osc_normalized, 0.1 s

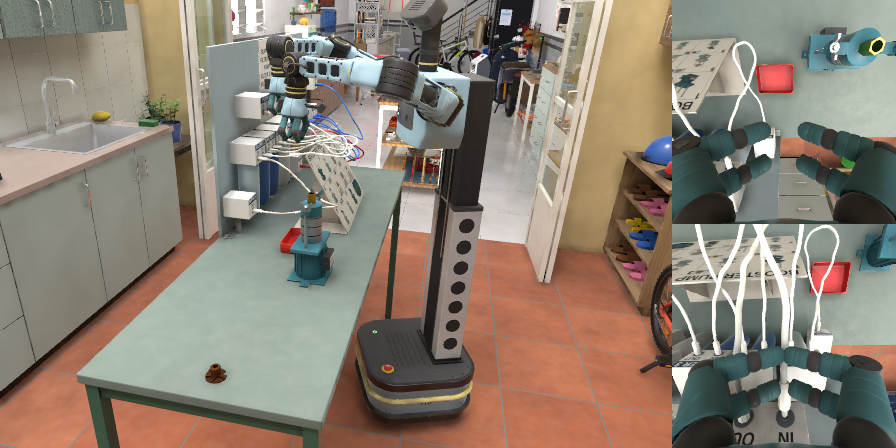R 531 -7 374, 0 0 -100, 35 94 0, 0, tips 19 -6 108, 19 7 108, -19 11 108, -19 -10 107. L 505 209 347, 5 -2 -100, 36 93 0, 22, tips 19 19 109, 19 -19 109, -19 -20 109, -19 20 109. Base. Camera 593 1660 722, -14 -91 -40, -99 14 3

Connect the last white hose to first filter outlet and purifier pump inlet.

[0.022, -0.007, 0.003, 0.000, 0.000, 0.000, 1.00, 0.000, 0.000, 0.000, 0.000, 0.000, 0.000, 0.000, 0.000, 0.000, 0.000, 0.000, 0.000, -0.002, 0.001, 0.001, 0.000, 0.000, 0.000, 0.60, 0.000, 0.000, 0.000, 0.000, 0.000, 0.000, 0.000, 0.000, 0.000, 0.000, 0.000, 0.000, 0.000, 0.000, 0.000]
